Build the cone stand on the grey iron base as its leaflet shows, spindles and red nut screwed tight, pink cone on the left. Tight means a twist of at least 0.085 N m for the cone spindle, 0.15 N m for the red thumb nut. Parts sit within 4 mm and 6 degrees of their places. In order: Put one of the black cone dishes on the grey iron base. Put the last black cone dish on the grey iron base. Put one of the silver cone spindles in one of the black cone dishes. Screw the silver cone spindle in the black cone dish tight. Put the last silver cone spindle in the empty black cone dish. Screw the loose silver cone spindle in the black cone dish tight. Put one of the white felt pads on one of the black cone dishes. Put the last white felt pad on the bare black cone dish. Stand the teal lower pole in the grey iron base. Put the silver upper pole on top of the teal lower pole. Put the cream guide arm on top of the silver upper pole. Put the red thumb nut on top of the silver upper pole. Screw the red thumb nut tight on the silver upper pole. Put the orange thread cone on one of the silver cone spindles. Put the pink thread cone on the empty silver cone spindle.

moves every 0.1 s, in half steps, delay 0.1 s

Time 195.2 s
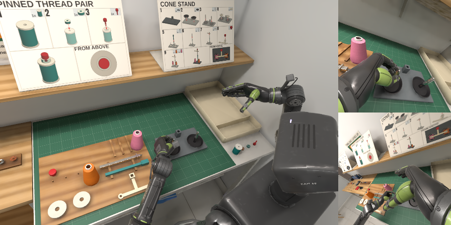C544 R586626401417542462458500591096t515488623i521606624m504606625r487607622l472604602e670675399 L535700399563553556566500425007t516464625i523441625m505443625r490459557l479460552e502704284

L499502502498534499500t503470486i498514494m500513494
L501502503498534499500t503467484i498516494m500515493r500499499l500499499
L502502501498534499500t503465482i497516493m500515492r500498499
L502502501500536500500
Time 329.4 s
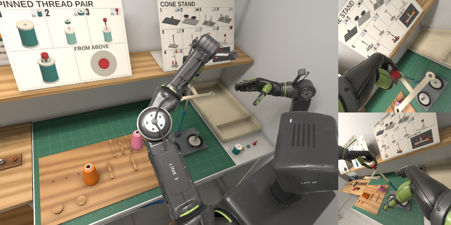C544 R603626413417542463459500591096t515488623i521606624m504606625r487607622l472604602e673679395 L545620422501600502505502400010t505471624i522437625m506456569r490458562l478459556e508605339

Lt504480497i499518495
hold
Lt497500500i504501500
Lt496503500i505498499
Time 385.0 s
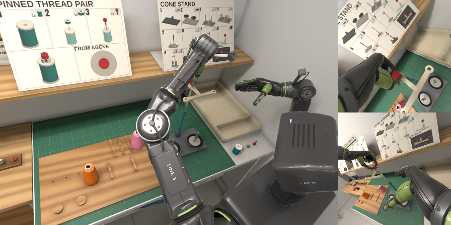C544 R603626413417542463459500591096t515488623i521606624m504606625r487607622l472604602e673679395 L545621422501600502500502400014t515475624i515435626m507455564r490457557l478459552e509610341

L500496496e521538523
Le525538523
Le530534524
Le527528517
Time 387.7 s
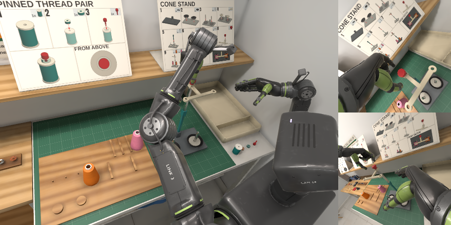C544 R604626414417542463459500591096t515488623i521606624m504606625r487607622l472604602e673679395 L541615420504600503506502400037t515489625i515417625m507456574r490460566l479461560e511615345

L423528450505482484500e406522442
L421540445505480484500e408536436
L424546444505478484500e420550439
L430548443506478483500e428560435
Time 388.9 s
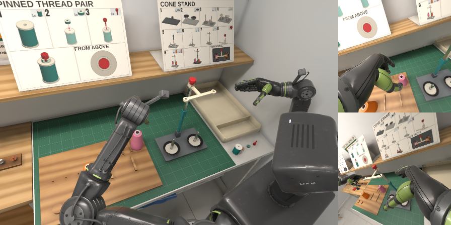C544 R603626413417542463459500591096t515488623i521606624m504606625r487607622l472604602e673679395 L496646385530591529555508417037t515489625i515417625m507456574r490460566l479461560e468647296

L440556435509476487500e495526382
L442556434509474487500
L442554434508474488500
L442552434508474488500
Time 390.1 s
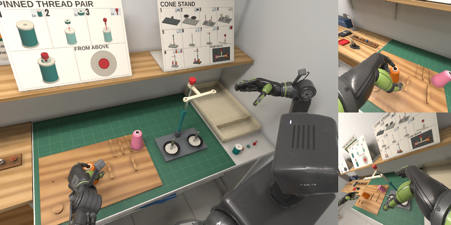C544 R603626413417542463459500591096t515488623i521606624m504606625r487607622l472604602e673679395 L455682344524573564593501464037t515489625i515417625m507456574r490460566l479461560e479632232

L456540462509482497500
L468532479507486497500
L481526497506488499500
L490520505503492499500
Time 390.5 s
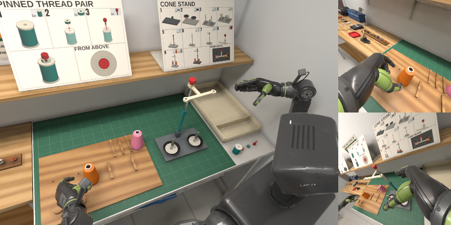C544 R603626413417542463459500591096t515488623i521606624m504606625r487607622l472604602e673679395 L446691337518567572597500476037t515489625i515417625m507456574r490460566l479461560e481630229

hold
hold
L503498499500500500500
hold
hold
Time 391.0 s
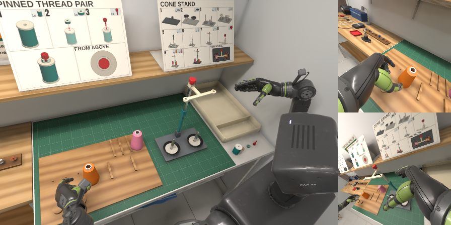C544 R603626413417542463459500591096t515488623i521606624m504606625r487607622l472604602e673679395 L445693337516567573598500479037t515489625i515417625m507456574r490460566l479461560e480632230

hold
hold
L501498503
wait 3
L502504508t500511500i500489500
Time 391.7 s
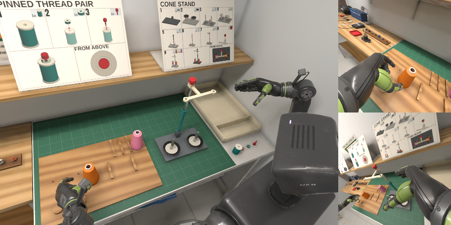C544 R603626413417542463459500591096t515488623i521606624m504606625r487607622l472604602e673679395 L445693338516567573598500479037t515489625i515417625m507456574r490460566l479461560e480633230

L505508518t500513500i500487500
L505512525
L505516532
L506518535
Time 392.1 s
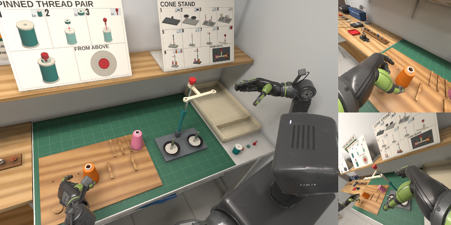C544 R603626413417542463459500591096t515488623i521606624m504606625r487607622l472604602e673679395 L446695341516567573598499479055t515501625i515405625m507456574r490460566l479461560e479636232

L506518535502500501500
L507516533
L508514529
L505510522499500502500
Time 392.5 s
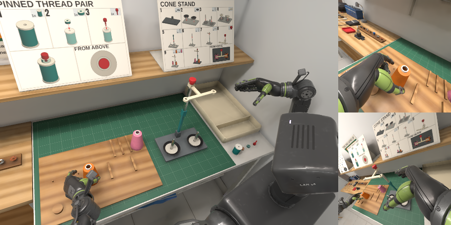C544 R603626413417542463459500591096t515488623i521606624m504606625r487607622l472604602e673679395 L447699349516566573598500479057t515502625i515405625m507456574r490460566l479461560e476644238

L505508515
L505506510
L505504508
hold
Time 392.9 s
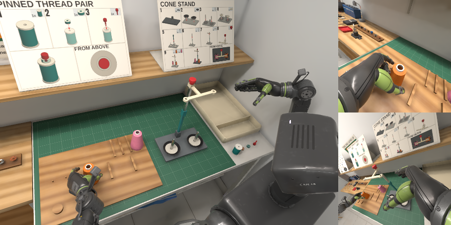C544 R603626413417542463459500591096t515488623i521606624m504606625r487607622l472604602e673679395 L448701353516567573598500479057t515502625i515405625m507456574r490460566l479461560e474648241

hold
L500498500
hold
Lt500495500i500506500
Lt500489500i500512500
Lt500489500i500512500
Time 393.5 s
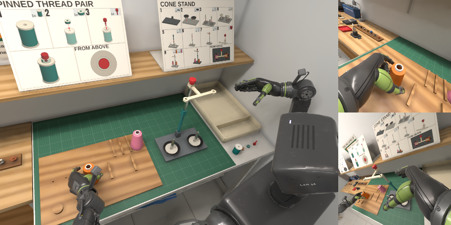C544 R603626413417542463459500591096t515488623i521606624m504606625r487607622l472604602e673679395 L448702353516567573598500479055t515501625i515406625m507456574r490460566l479461560e474648241

Lt500490500i500512500
Lt500490500i500512500
Lt500490500i500512500
Lt500491500i500511500
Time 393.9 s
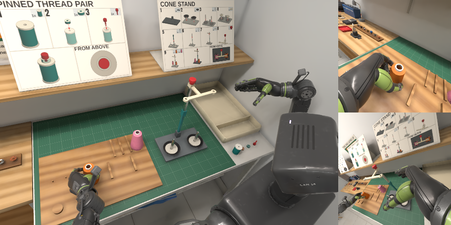C544 R603626413417542463459500591096t515488623i521606624m504606625r487607622l472604602e673679395 L448702353516567573598500479033t515488625i515422625m507456574r490460566l479461560e474648241

Lt500499499i501504499
Lt501492499i502511498m500500498r500499498l500499498
Lt501483497i502518495m500500497r500500497l501500497
Lt501480497i502518496m500500497l501500497
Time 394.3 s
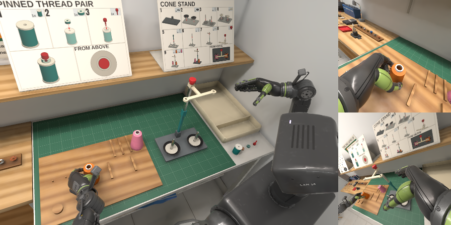C544 R603626413417542463459500591096t515488623i521606624m504606625r487607622l472604602e673679395 L448702353516567573598500479030t515486624i515426625m507456573r490460565l479461559e474648241

Lt501478496i502521495m500500497r500500497l501500497
Lm500500497r500500497
Lm500500497l500500498
Lm500500497r500500497l500500498
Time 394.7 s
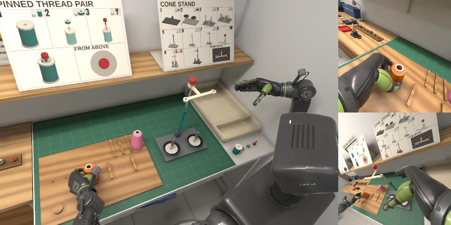C544 R603626413417542463459500591096t515488623i521606624m504606625r487607622l472604602e673679395 L448702353516567573598500479028t515485624i515427625m507456568r491460561l479461555e474648241

hold
L503488499m500500497r499499497l500499498
L503476502
L511470512t502479496m500500497l500499498
L525470521
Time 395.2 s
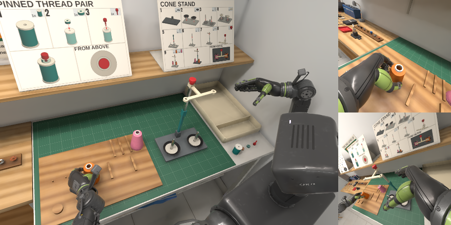C544 R603626413417542463459500591096t515488623i521606624m504606625r487607622l472604602e673679395 L448699354516567573598500479028t514485624i515427625m507456565r490460558l479460553e474648241

L540472533500498500500m500499498r500499499l500499499e490508522
L553470544500496500500
L565470551
L574472555r500498499
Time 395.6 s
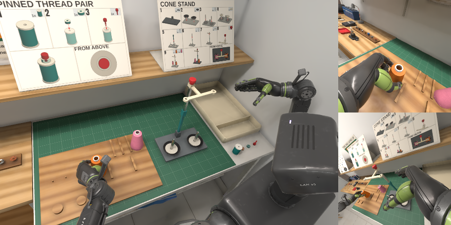C544 R603626413417542463459500591096t515488623i521606624m504606625r487607622l472604602e673679395 L456693361515567573598500480029t515485624i515427625m507455563r490459557l478459551e472650246

L580470554500504500500
L582470550502508501500
L582472546502510501500
L583472544500512500500
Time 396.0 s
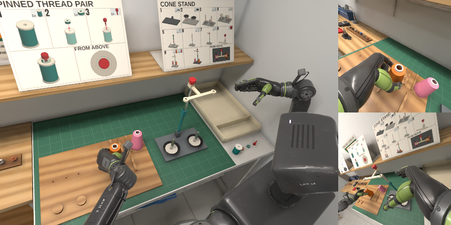C544 R603626413417542463459500591096t515488623i521606624m504606625r487607622l472604602e673679395 L474688372516567573598500478029t515485624i515427625m507455562r490457556l478458551e470658259

L586472541500514500500e496518569
L588470537500514500500e499514571
L587470535500514500500e503516573
L588472533501516498500e507514574
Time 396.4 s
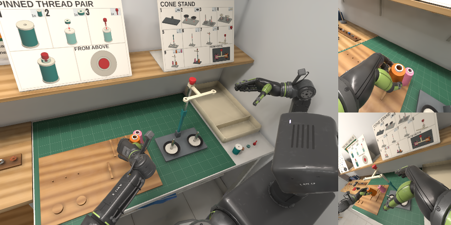C544 R603626413417542463459500591096t515488623i521606624m504606625r487607622l472604602e673679395 L493682382523567571595500469029t515485624i515427625m507455562r490457556l478458551e470663274

L589472529501518498500e512510574
L590470527500518500500e512504574
L590472527500520500500e516502575
L588470526500522500500e520500572
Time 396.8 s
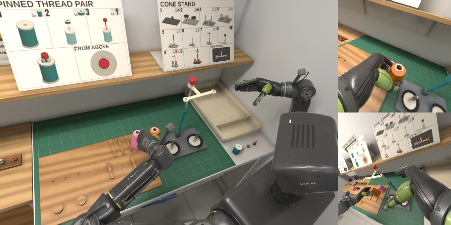C544 R603626413417542463459500591096t515488623i521606624m504606625r487607622l472604602e673679395 L513676389532567567590500457029t515485624i515427625m507455562r490457556l478458551e472665291

L589472524500524500500e521496571
L589472524502524501500e524494570
L588474526500524500500e528490571
L588476530501526498500e532490566
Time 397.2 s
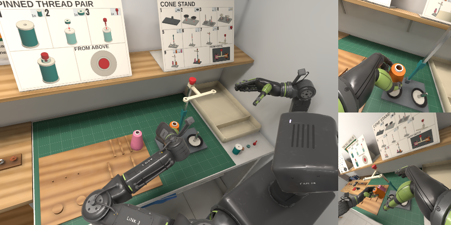C544 R603626413417542463459500591096t515488623i521606624m504606625r487607622l472604602e673679395 L533670395543567561581500442029t515485624i515427625m507455562r490457556l478458551e477665307

L587480535501526498500e535492563
L584486540500526500500e540492564
L580496549500526500500e541496558
L572506554501524498500e542502549
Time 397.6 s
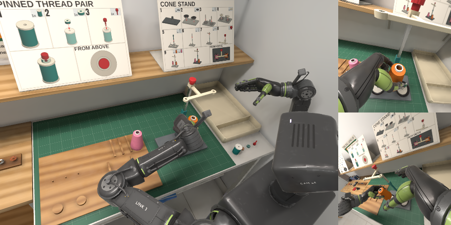C544 R603626413417542463459500591096t515488623i521606624m504606625r487607622l472604602e673679395 L553667403555567551568500427029t515485624i515427625m507455562r490457556l478458551e485663322

L552516545503520499500e533506533
L532526532502514501500e521510519
L514528519501510498500e513512506
L505524508501506498500
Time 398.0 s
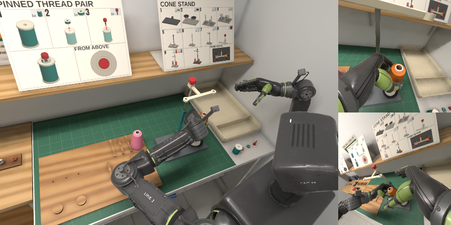C544 R603626414417542463459500591096t515488623i521606624m504606625r487607622l472604602e673679395 L566671414562567542556500417029t515485624i515427625m507455562r490457556l478458551e492664330

L499514502
hold
hold
hold
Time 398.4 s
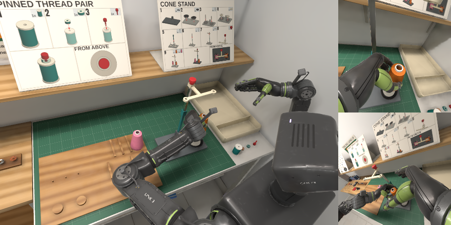C544 R603626413417542463459500591096t515488623i521606624m504606625r487607622l472604602e673679395 L567674415563566540554500416029t515485624i515427625m507455562r490457556l478458551e493666329

hold
hold
L499496494
hold
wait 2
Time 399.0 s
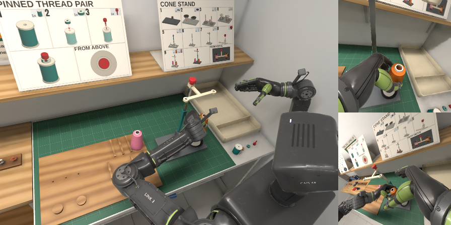C544 R603626413417542463459500591096t515488623i521606624m504606625r487607622l472604602e673679395 L567674415563566540554500416029t515485624i515427625m507455562r490457556l478458551e492666329

L497500498
L495502497
L497510498
L499516497
L499516497
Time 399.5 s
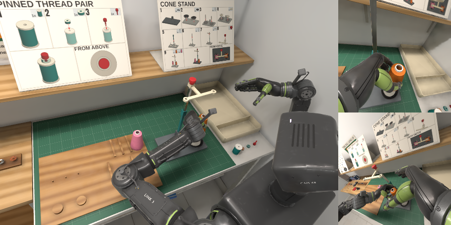C544 R603626413417542463459500591096t515488623i521606624m504606625r487607622l472604602e673679395 L566676415563566540554500416029t515485624i515427625m507455562r490457556l478458551e492666328

L499512497
L499510497
L499512497
L499524497t503479497
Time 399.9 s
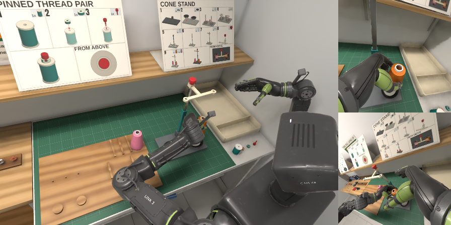C544 R603626413417542463459500591096t515488623i521606624m504606625r487607622l472604602e673679395 L567679415563566540554500416029t515485624i515427625m507455562r490457556l478458551e493669328

L499534497
L499538497
L498538496e502516489
L499538497
